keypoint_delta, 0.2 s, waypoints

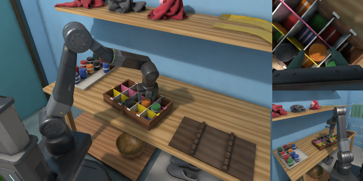R 65 673 824, -3 97 26, 99 0 11, 74. Base. Camera 768, 0 60 80, 100 -1 0

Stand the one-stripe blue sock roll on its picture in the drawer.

R484475524500501500500501500 B500500500
